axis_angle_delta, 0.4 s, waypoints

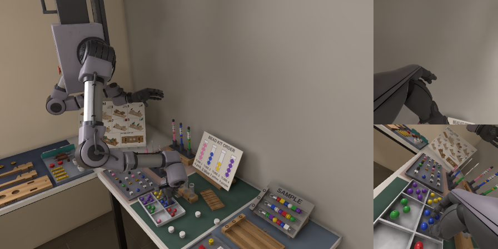R 220 -339 781, 0 0 -100, 7 100 0, 5, tips 15 32 124, 22 60 126, 5 44 74, -11 40 66, -27 37 60. L 344 108 1104, 40 -89 -22, -88 -30 -37, 96, tips 15 12 123, 26 -105 124, 5 -106 125, -16 -106 121, -40 -102 103. Base. Camera -98 -1221 1560, 39 82 -41, 90 -44 -3

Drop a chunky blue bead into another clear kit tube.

right position: 0.0 0.0 1.0; gripper: 0.0; thumb: 0.1 1.0 -0.2; index: -0.1 -0.9 -0.2; middle: 0.0 0.0 -0.5; ring: 0.0 0.0 -0.5; little: 0.0 0.0 -0.3
left thumb: 0.0 0.0 0.0; ring: 0.0 0.0 0.0
base: 0.0 0.0 0.0
